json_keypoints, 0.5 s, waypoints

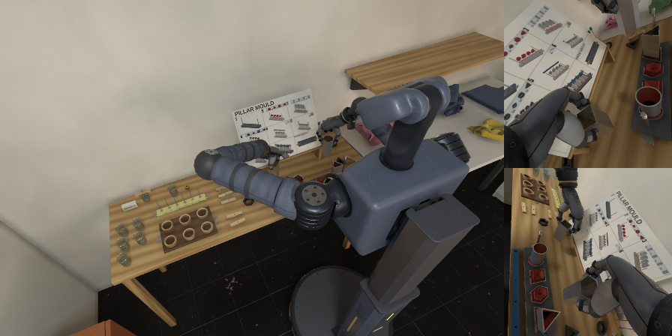R 498 -132 246, 0 0 -100, 69 73 0, 39, tips 14 18 124, 24 72 126, 7 72 125, -10 42 56, -22 42 51. L 541 125 161, 0 0 -100, -70 71 0, 37, tips 15 -22 124, 24 -74 125, 6 -74 125, -10 -43 56, -22 -42 51. Base. Camera -286 486 1097, 66 -20 -72, -37 -93 -8
{"right": {"points": [497.4, -131.9, 365.9, 477.2, -154.1, 246.0, 518.0, -110.8, 245.9], "thumb": [14.5, 17.5, 124.3], "index": [23.5, 71.7, 125.6], "middle": [6.8, 72.2, 125.3], "ring": [-10.3, 42.1, 56.0], "little": [-21.9, 41.8, 51.1]}, "left": {"points": [540.8, 125.0, 280.9, 520.5, 145.8, 161.1, 560.6, 105.2, 160.8], "thumb": [14.9, -21.9, 124.0], "index": [23.8, -73.9, 125.3], "middle": [5.9, -74.0, 124.8], "ring": [-10.0, -43.3, 55.7], "little": [-21.7, -41.7, 50.8]}, "base": [0.0, 0.0, 0.000]}

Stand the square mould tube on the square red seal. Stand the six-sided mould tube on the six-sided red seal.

{"right": {"points": [466.0, -109.2, 358.9, 445.0, -115.5, 238.9, 486.9, -103.4, 238.8], "thumb": [15.6, 34.9, 121.4], "index": [22.8, 63.5, 123.5], "middle": [6.3, 64.9, 123.1], "ring": [-10.8, 42.9, 55.2], "little": [-21.0, 40.7, 52.5]}, "left": {"points": [541.2, 125.0, 281.4, 526.4, 140.5, 161.5, 555.7, 110.4, 161.3], "thumb": [16.9, -44.9, 118.0], "index": [22.8, -62.9, 123.2], "middle": [5.5, -63.9, 121.7], "ring": [-10.2, -43.6, 55.5], "little": [-21.1, -41.4, 51.5]}, "base": [0.0, 0.0, 0.001]}
